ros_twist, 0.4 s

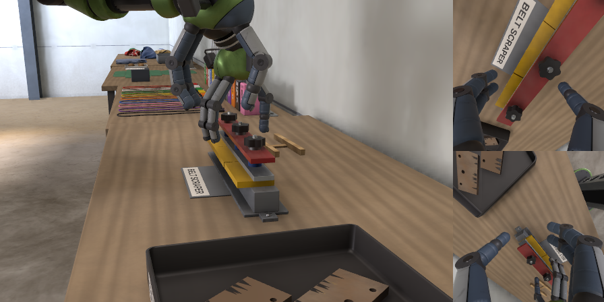R 403 -281 190, 0 0 -100, -87 49 0, 60, tips 0 -39 145, 12 38 146, -12 38 147. L 469 -80 105, -1 0 -100, 89 45 -1, 99, tips 0 58 146, 12 -57 147, -12 -57 146. Base. Camera 307 -892 280, 16 95 -25, 98 -17 -1

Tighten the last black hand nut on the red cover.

right_twist: {linear: {x: -0.001, y: 0.002, z: 0.001}, angular: {x: 0.00, y: 0.00, z: 0.00}}
right_gripper: {position: 0.061}
right_thumb: {thumb_x: 0.000, thumb_y: 0.000, thumb_z: 0.000}
right_index: {index_x: 0.000, index_y: 0.000, index_z: 0.000}
right_middle: {middle_x: 0.000, middle_y: 0.000, middle_z: 0.000}
left_twist: {linear: {x: 0.009, y: 0.071, z: 0.001}, angular: {x: 0.00, y: 0.00, z: 0.98}}
left_gripper: {position: 0.073}
left_thumb: {thumb_x: 0.000, thumb_y: -0.035, thumb_z: -0.001}
left_index: {index_x: 0.000, index_y: 0.037, index_z: 0.000}
left_middle: {middle_x: 0.000, middle_y: 0.037, middle_z: 0.000}
cmd_vel: {linear: {x: 0.000, y: 0.000}, angular: {z: 0.000}}
